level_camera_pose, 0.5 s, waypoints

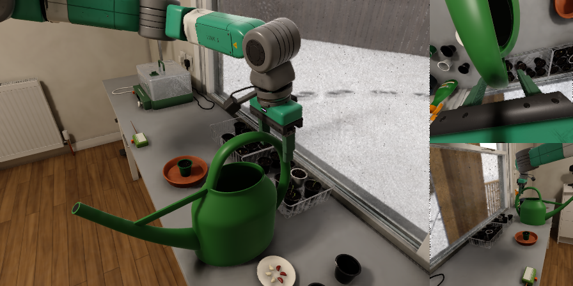R 126 329 485, 15 99 8, -45 0 89, 67. Camera 1375, -2 54 84, 100 3 0
R531582371515599508455500589067

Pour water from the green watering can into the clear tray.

R532584372515599508455500589027
